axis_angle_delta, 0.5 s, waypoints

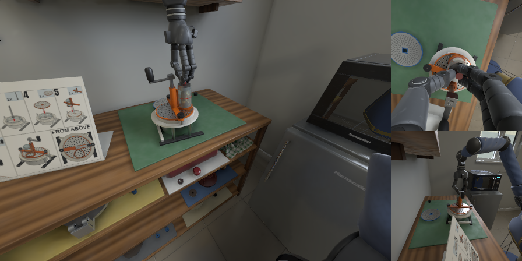R 689 -77 237, -1 -5 -100, -89 -45 4, 2, tips 0 -13 175, 15 9 177, -15 14 178. Base. Camera 140 -20 388, 78 -15 -61, -20 -98 0

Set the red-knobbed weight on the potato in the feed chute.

position: 0.0 0.1 -0.2; gripper: 0.0; thumb: 0.0 1.2 -0.5; index: 0.0 -0.6 -0.3; middle: 0.0 -1.3 -0.5
base: 0.0 0.0 0.0
